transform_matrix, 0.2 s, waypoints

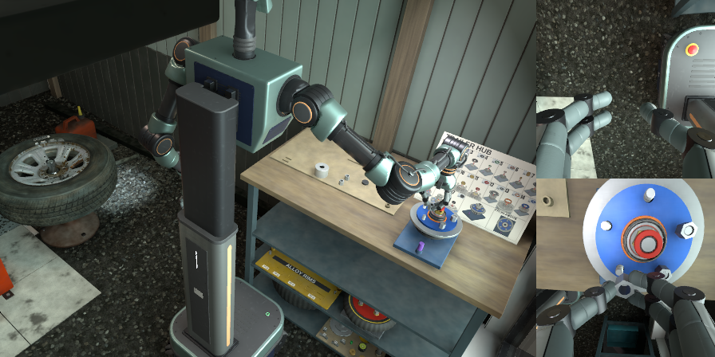R 421 -584 1033, 0 0 -100, 13 -99 -1, 10, tips 0 -17 145, 12 11 147, -12 9 146. L 106 328 660, -2 13 -99, -8 -99 -13, 30, tips 0 24 145, 12 -23 147, -12 -23 147. Base. Camera -887 -795 2028, 64 45 -62, 61 -79 6
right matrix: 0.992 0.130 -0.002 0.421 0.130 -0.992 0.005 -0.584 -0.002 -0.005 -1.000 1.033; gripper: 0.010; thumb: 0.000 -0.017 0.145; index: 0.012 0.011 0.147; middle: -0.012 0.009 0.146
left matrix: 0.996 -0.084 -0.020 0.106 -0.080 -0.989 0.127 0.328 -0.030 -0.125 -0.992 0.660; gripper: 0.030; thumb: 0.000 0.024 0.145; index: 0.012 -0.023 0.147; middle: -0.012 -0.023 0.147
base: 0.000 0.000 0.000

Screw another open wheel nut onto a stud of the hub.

right matrix: 0.991 0.131 0.000 0.418 0.131 -0.991 0.000 -0.578 0.000 0.000 -1.000 1.037; gripper: 0.000; thumb: 0.000 -0.010 0.143; index: 0.012 0.004 0.144; middle: -0.012 0.004 0.144
left matrix: 0.996 -0.083 -0.016 0.104 -0.081 -0.989 0.122 0.331 -0.026 -0.121 -0.992 0.658; thumb: 0.000 0.024 0.146
base: -0.002 0.002 0.003
